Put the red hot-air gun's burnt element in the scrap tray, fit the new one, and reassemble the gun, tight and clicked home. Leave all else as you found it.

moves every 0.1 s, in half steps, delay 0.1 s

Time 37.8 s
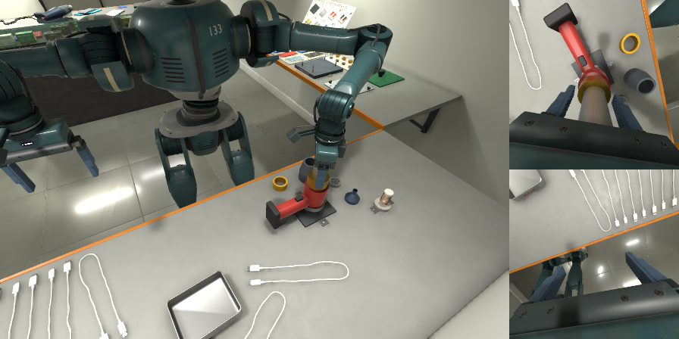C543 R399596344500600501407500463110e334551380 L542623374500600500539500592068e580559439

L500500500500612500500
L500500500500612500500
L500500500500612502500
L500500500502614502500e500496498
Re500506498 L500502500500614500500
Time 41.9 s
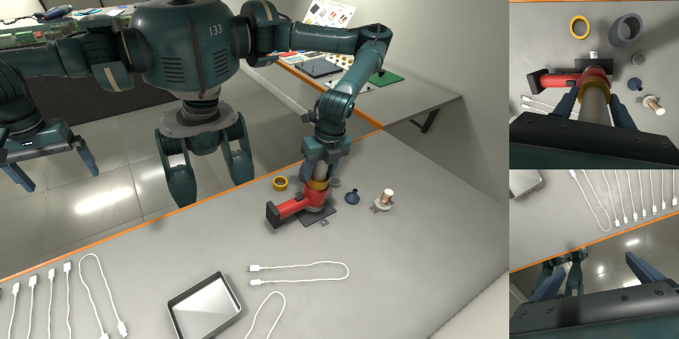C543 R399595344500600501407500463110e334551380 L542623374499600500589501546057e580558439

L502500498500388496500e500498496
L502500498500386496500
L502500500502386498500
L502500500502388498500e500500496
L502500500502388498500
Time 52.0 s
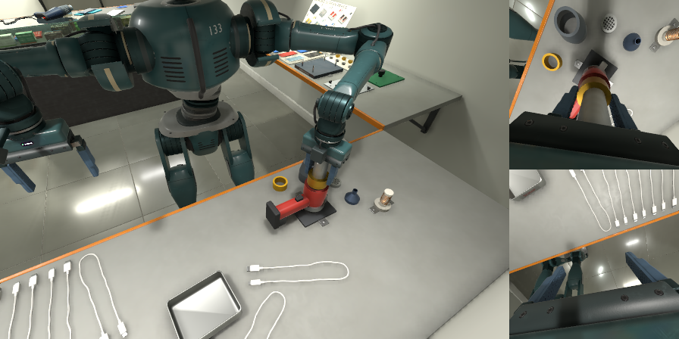C543 R399596344500600501407500463110e334551380 L542624374500600501588501453057e580558439

L500498500498386498500e502498500
L500498500500388498500
L502498500500388496500
L502498500500386496500
L502498500500384496500e500496496
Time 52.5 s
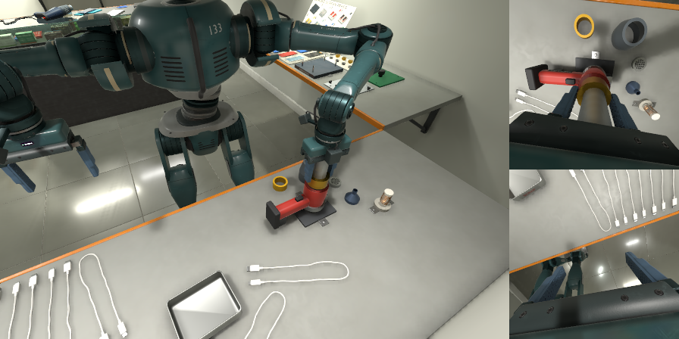C543 R399596344500600501407500463110e334551380 L542623374499600500584501554057e580558439

L502498500500386496500
L502498500500388496500
L502498500502386498500
L502498500502384498500e500498496
L502498500502388498500
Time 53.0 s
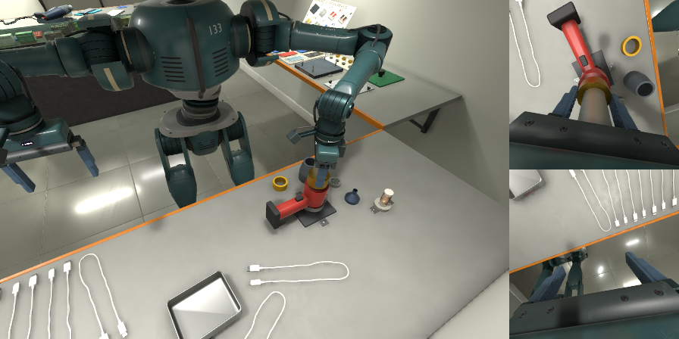C543 R399596344500600501407500463110e334551380 L542623374499600500503500600057e580559439

L500500500500394498500
L500500500500434498500
L500500500500478500500
hold
hold
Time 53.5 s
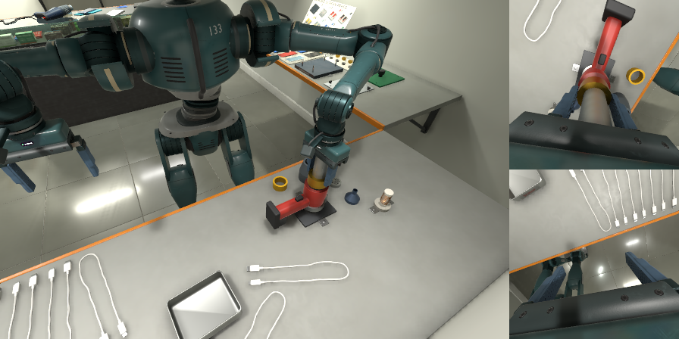C543 R399596344500600501407500463110e334551380 L542623374500600500444500583057e580559439

L500500500500500500511
hold
hold
hold
L500486500
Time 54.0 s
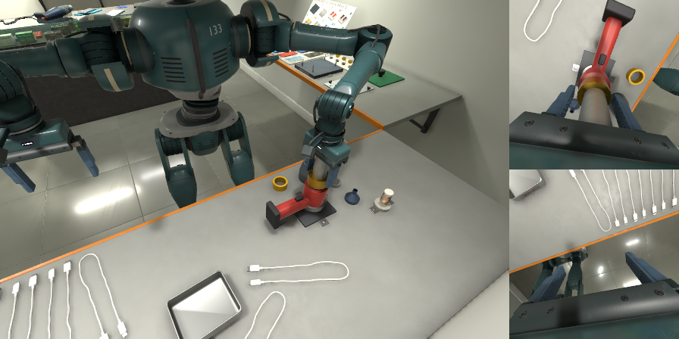C543 R399596344500600501407500463110e334551380 L542623374500600500444500583068e580559439

L500462500
L500448500e502474506
L500448502
L500464500
hold
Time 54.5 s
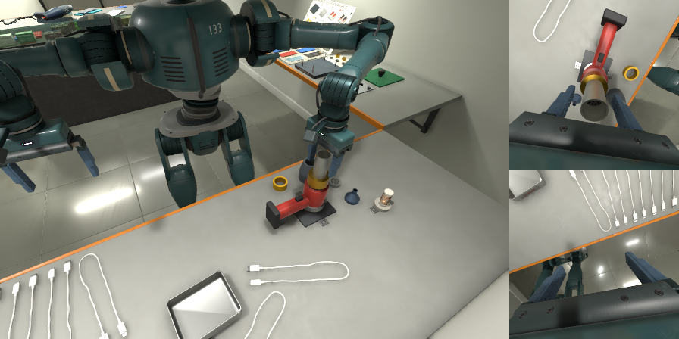C543 R399596344500600501407500463110e334551380 L542612374500600500444500583068e580554440

hold
L500500500
L500500500500500500460
L500500500500500500460
L500500500500500500461
hold
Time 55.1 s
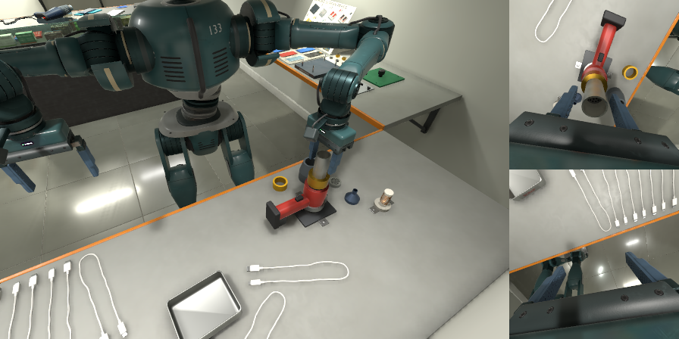C543 R399596344500600501407500463110e334551380 L542612374500600500444500583051e580554440

hold
hold
hold
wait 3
L500490500
L500480500
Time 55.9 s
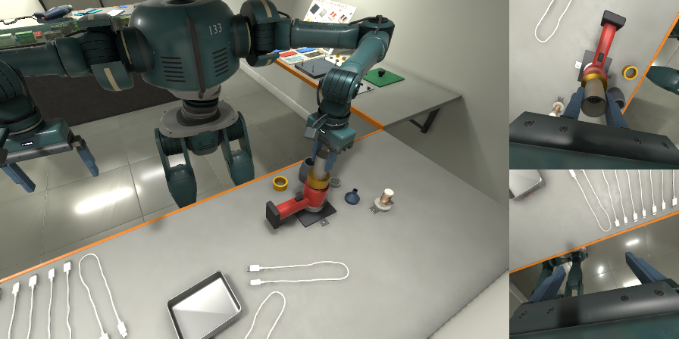C543 R399596344500600501407500463110e334551380 L542611374500600500444500583036e580554440

L500484500
hold
hold
L500468498500544500500
L500434498500590500500
